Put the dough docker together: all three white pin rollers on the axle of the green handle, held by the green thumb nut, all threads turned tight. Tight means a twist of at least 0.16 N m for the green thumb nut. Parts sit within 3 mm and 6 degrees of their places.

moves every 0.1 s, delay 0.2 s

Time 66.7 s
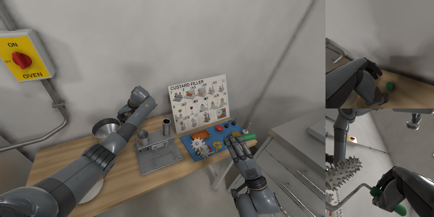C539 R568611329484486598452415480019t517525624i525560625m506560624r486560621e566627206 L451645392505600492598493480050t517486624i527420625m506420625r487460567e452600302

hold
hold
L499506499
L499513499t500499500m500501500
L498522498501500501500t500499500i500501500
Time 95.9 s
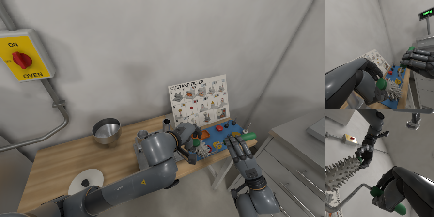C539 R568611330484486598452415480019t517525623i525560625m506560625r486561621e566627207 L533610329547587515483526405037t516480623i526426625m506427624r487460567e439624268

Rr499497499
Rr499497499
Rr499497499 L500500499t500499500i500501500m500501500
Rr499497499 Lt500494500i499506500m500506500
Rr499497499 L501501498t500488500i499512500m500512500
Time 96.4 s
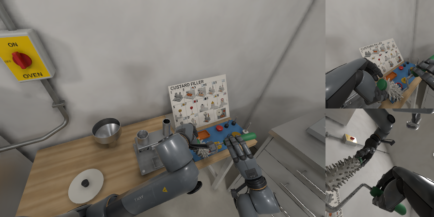C539 R568611330484486598452415480019t517525623i525560625m506560625r486561621e566627207 L533610329547587516506515401037t516480623i526426625m506427624r487460567e445624267

Rr499497499 Lt500496500i500505500m500505500
Rr499497499 Lm500505500
Rr499497499 Lt501492498i500505499m500503499r500500499
Rr499497499 Lt502479494i499511497m500509496r500500497
Rr499497499 Lt503471490i499515495m500512494
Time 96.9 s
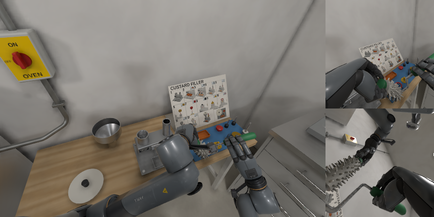C539 R568611330484486598452415480019t517525623i525560625m506560625r486562621e566627207 L534610329547587516506515401025t516475624i525433625m506435625r487460567e445624267

Rr499497499 Li499515495r500500497
Rr499497499 L500499499503506501500t504471490i499516495m500513495r500500497
Rr499498499 L499500499513524504500r500500497
Rr499498499 L499501500522540507500t504471489r500500497
Rr499498500 L497500500525547508500t505469488i499518494m500514494r500500497e433469524
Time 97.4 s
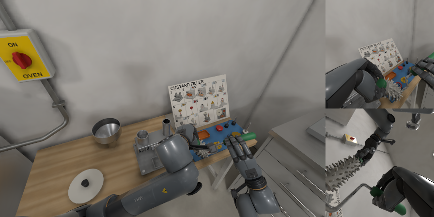C539 R568611330484486598452414480019t517525623i525560625m506560625r486561621e566627207 L534610328547587516498519402021t516472623i525434624m506436624r487460562e438623268

Rr498498500 L498500499526548508500
Rr499497499 L499500499526549508500r500499498
Rr499496499 L500500499524546508500r500499498
Rr499496499 L499499500520537506500
Rr499497499 L498499501515530505500
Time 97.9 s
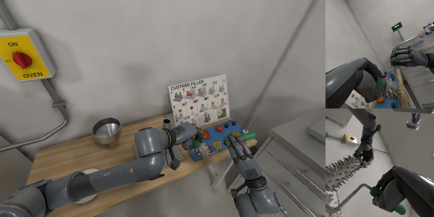C539 R568611330484486598452415480019t517525623i525560625m506560625r486562621e566627207 L534611328546587516425548456021t517472623i525434625m506436624r487459558e408598286

Rr499497499 L498500501513527505500r500499499
Rr499496499 L498500501512524504500e502422531
Rr499497499 L498500503511520504500e508436523
Rr499496499 L498499503510517504500e509467513
Rr499496499 L499500500509517504500
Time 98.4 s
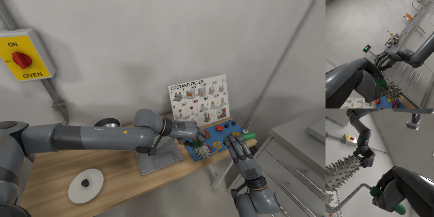C539 R568611329484486598452415480019t517525623i525560625m506560625r486562621e566627206 L533611329547587516412545513021t517472623i525434625m506436624r486458556e406562302

Rr499496499 L498500499509518504500e507515503
Rr499496499 L498500499509519504500
Rr499496499 L499500500515529506500
Rr499496499 L500500500522541508500
Rr499496499 L500500500525548509500
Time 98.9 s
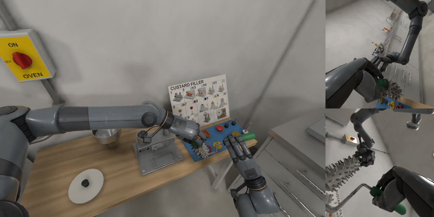C539 R568612330484486598452415480019t517525623i525560625m506560625r486561621e566627207 L533611329547587517420534549021t517472623i525434625m506436624r486458556e411566306

Rr499496499 L500499500525548510500e540493521
Rr499496499 L500499500526548510500
Rr499496499 L499499500525546509500t502475491i499515495m500512495
Rr499496499 L499499500516530506500t501490498i500506499m500505499e524488509
Rr499496499 L499500499506512503500t501500500i500499500m500499500
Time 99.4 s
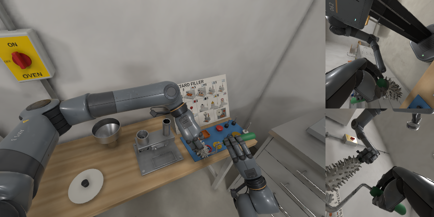C539 R568611330484486598452415480019t517525623i525560625m506560625r486561621e566627206 L533610329547587516488488599021t517472623i525434625m506436624r486458556e431563315

Rr499496499 Lt501501500m500499500
Rr499496499 L498500499499497500500t500501500i500498500m500498500
Rr499496499 L498500499490481497500t500501500i500498500m500498500
Rr499496498 L499501499480463493500t500504500i500495500m500495500r500500501
Rr499496498 L498501499475453491500t500506500i501495500m500493500r500501505e462513484
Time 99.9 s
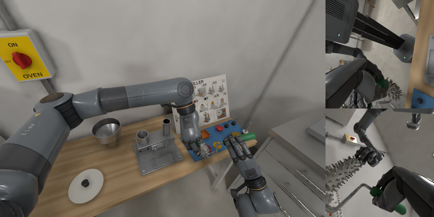C539 R568612330484486598452415480019t517525623i525560625m506560625r486561621e566627206 L533610329547587516503480598026t516475624i525432625m506433625r486458556e431563316

Rr499496499 L498500499474451491500t500504500m500493500r500503506
Rr499497499 L499499499474451491500m500497500r500502507
Rr499497499 L500500498474452490500r500501505e463496479
Rr499496499 L501499497479462492500m500501500r500500504
Rr499497499 L500498498486474494500e485484492
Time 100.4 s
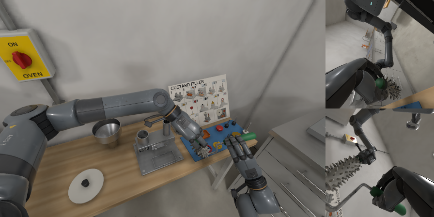C539 R568611330484486598452415480019t517525623i525560625m506560625r486561621e566627206 L533611329545588517428525565037t516480624i526427625m506425625r487460564e412566306

Rr499497499 L500499499490480495500
Rr499496499 L500500500491482496500
Rr499496499 L500500498490483496500e491508492
Rr499496499 L501499496490483496500e491538485
Rt505534487r499496499 L501499497489480495500e491560476
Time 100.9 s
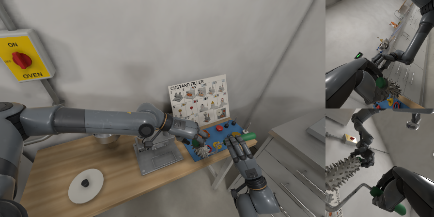C539 R568611330484486598452415480019t517525623i525560625m506560625r486561621e566627207 L533611329546587516412543520037t516480624i526427625m506426625r487460566e406561302

Rr499496499 L500500500488477495500
Rr499496499 L500500501488476495500
Rr499496498 L501499500486472495500
Rr499496498 L501499500481463494500
Rr499496499 L500499501477454492500
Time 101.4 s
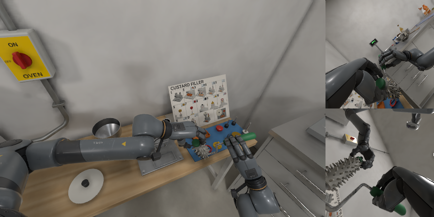C539 R568612330484486598452415480019t517525623i525560625m506560625r486561621e566627206 L533611328547587515417549475037t516480624i526427625m506426625r487460566e406593288

Rr499497499 L500499501475451491500e557563455
Rr499497499 L501499500474451491500
Rr499496499 L501500500474451492500
Rr499496499 L501500500478458494500t501495500i499506500m500505500e562518485
Rr499496499 L501500499488477497500t501490500i499511500m500511500
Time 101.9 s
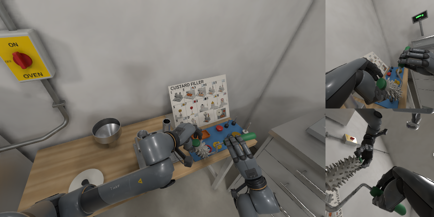C539 R568611330484486598452415480019t517525623i525560625m506560625r486561621e566627207 L533611329548587515476530407037t516480624i526427625m506426625r487460566e436623267

Rr499496498 Lt501497499i500502499m500502499
Rr499496498 Lt501488497i500506498m500506498r500499499
Rr499496499 Lt502477493i499511496m500509496r500500497
Rr499497499 Lt503469489i499518495m500515494
Rr499497499 Lt503472490i499517495m500513495r500500497
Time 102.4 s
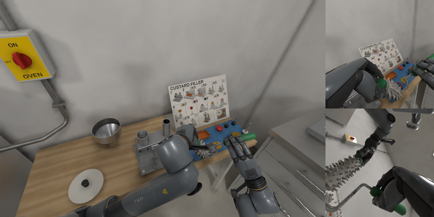C539 R568612330484486598452415480019t517525623i525560625m506560625r486561621e566627207 L534611329547587516506515401023t517472623i525432624m506433624r487460566e445625266

Rr499496499 Lt502480494i499513497m500509497r500500497
Rr499496499 L499500500504507501500r500500497
Rr499496499 L499500500514525505500r500500497
Rr499496499 L499500499522541508500t502478493i499513496m500510496r500500497
Rr499496499 L498500499525548508500t503475491i499515495m500511495e432468526
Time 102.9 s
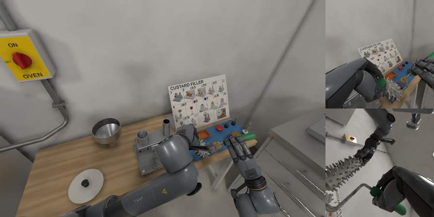C539 R568612330484486598452414480019t517525623i525560625m506560625r486561621e566627207 L534611329547587516497520402021t517471623i525433625m506434624r487460561e438623267

Rr499496498 L498500499526549508500t503472489i499516494m500513494r500499498
Rr499496498 L499500499526549508500t503470488i499517494
Rr499496498 L499500500524546508500i499516495r500499499
Ri499484494r499496499 L499499501519537506500r500499499
Ri499484494r499497499 L498499501515529505500
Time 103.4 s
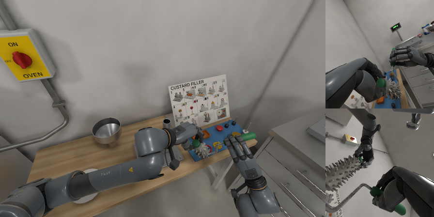C539 R568611329484486598452415480019t517525623i525560625m506560625r486561621e566627207 L534611328546587516424548457020t516471623i525434624m506435623r487459558e408597286

Ri499484494r499497499 L498500500514527504500
Rr499496499 L498499501512524504500
Ri499484494r499496499 L498499503511519504500
Ri499484494r499496499 L498499503510517504500e510469513
Rr499496499 L499499500509518504500e508501506
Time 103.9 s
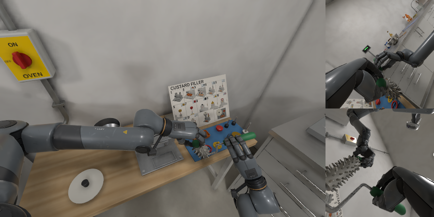C539 R568611329484486598452415480019t517525623i525560625m506560625r486561621e566627207 L533611329547587516412545514021t516471623i525433624m506434624r487458557e406562302

Rr499496498 L499499499509518504500t505472489i499517494m500514494r500499499
Rr499496498 L499500499511521504500
Rr499496499 L499500500517532506500
Rr499497499 L500499501522542508500
Rr499496499 L500499501525547509500
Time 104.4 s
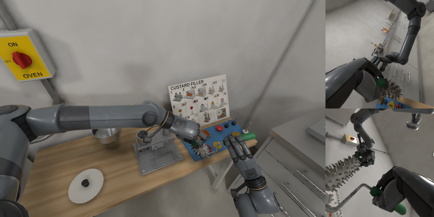C539 R568611330484486598452415480019t517525623i525560625m506560625r486561621e566627207 L533611329547587517421532552021t517471623i525433624m506434624r486457556e412565306

Rr499496499 L500499500526548509500
Rr499496499 L499499500526548510500e539486518
Rr499496499 L499499500524544509500t503479493i499512497m500510496
Rr499496498 L499499500514527506500t501494498i500503499m500503499
Rr499496498 Lt500501500i500499500m500499500
